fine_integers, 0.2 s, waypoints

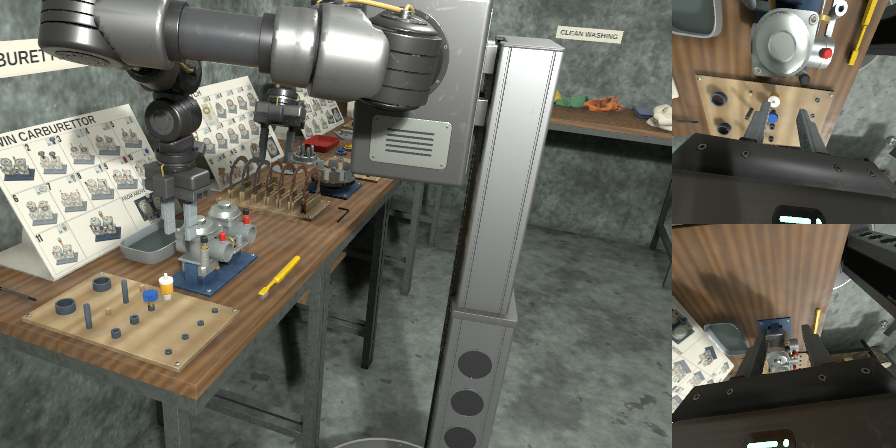R 378 -203 1049, 0 34 -94, -100 0 0, 48. L 445 139 995, 0 0 -100, -97 25 0, 38. Base. Camera -11 989 1428, 18 -90 -40, -97 -22 6
37783,-20283,104862,-20269,20349,3545,4845,44517,13857,99549,19231,-24824,29,3760,0,0,0

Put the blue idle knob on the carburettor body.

37750,-20313,104770,-20272,20352,3546,4845,47111,20586,92549,25536,-18263,7,3760,-21,0,-12
